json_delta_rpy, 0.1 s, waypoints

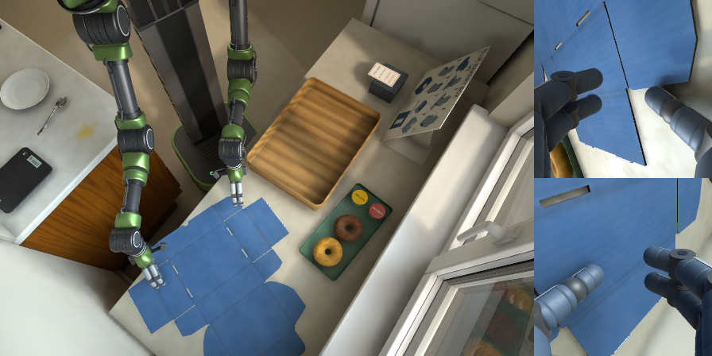R 656 -535 833, 72 -8 -69, 69 -8 72, 32, tips 0 -24 145, 12 24 147, -12 24 147. L 569 -145 833, 65 -37 -67, -58 34 -74, 33, tips 0 26 146, 12 -24 146, -12 -24 146. Base. Camera 999 -258 2120, -32 18 -93, 56 83 -3

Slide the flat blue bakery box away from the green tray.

{"right": {"position": {"x": -28.1, "y": -4.4, "z": -1.7}, "rotation": {"roll": 0.1, "pitch": -0.1, "yaw": 9.4}, "grip": 0.30, "thumb": {"thumb_x": 0.0, "thumb_y": -6.9, "thumb_z": 1.8}, "index": {"index_x": 0.0, "index_y": 0.1, "index_z": 0.4}, "middle": {"middle_x": 0.0, "middle_y": 0.1, "middle_z": 0.4}}, "left": {"position": {"x": -72.3, "y": -17.6, "z": -1.4}, "rotation": {"roll": -0.2, "pitch": 0.2, "yaw": -2.8}, "grip": 0.29, "thumb": {"thumb_x": 0.0, "thumb_y": 2.3, "thumb_z": 0.4}, "index": {"index_x": 0.0, "index_y": -0.3, "index_z": 0.1}, "middle": {"middle_x": 0.0, "middle_y": -0.3, "middle_z": 0.1}}, "base": {"forward": 0.0, "left": -0.1, "turn_left": 0.0}}
